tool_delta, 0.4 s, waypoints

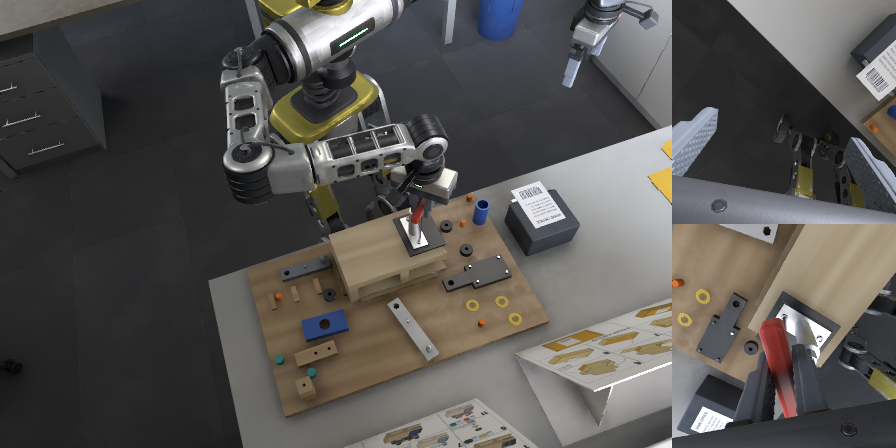R 82 859 569, 0 100 -1, -89 1 46, 16. L 447 799 875, 0 100 -1, -66 0 -75, 110. Base. Camera 1109, -9 84 53, 99 10 0

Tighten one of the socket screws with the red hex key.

R500500499499500578496 L500500500 B500500500
